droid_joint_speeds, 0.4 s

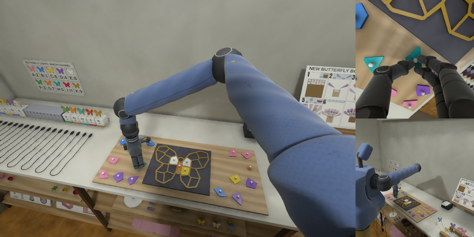R joints 93 16 -114 98 -66 0 -13, 724 19 46, 0 0 -100, -100 -7 0, 2, tips 0 -12 176, 15 15 178, -15 9 177. Torso joints 777. Head -17 38. Camera 141 -29 784, 75 -23 -62, -29 -96 0

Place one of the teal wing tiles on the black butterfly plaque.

[0.09, 0.18, 0.02, 0.20, -0.04, 0.01, -0.10, 1.00, 0.000, 0.000, 0.000, 0.000, -0.003, -0.001, 0.000, 0.000, 0.000, 0.000, 0.00, 0.00]
